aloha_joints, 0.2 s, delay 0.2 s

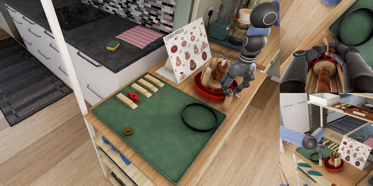R joints 88 65 -105 119 -76 -8 84, 595 -416 135, -1 0 -100, 52 85 0, 5, tips 0 -14 176, 15 13 178, -15 14 178. Torso joints 897. Base. Camera 296 295 736, 61 -38 -69, -53 -85 -1
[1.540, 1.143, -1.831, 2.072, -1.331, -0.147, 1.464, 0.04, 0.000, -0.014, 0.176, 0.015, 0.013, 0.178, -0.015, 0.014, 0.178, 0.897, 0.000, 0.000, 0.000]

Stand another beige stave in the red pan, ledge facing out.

[1.542, 1.146, -1.829, 2.075, -1.333, -0.146, 1.464, 0.00, 0.000, -0.001, 0.171, 0.015, 0.003, 0.174, -0.015, 0.004, 0.174, 0.897, 0.000, 0.000, 0.000]
